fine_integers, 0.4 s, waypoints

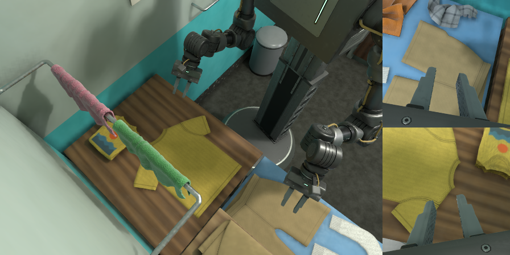R 492 -154 1008, 52 15 -84, 60 -76 24, 30. L 452 429 1015, 56 27 -78, 36 -93 -6, 30. Base. Camera 792 385 1882, -25 -39 -89, -82 58 -2
49218,-15405,100828,27690,10592,8770,3029,45201,42898,101510,-27696,-4880,-9429,2997,0,0,0

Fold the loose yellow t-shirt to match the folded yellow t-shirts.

46544,-13202,94418,26221,14362,5735,3029,44543,35843,95681,-29372,1669,-6280,2997,4,0,-2
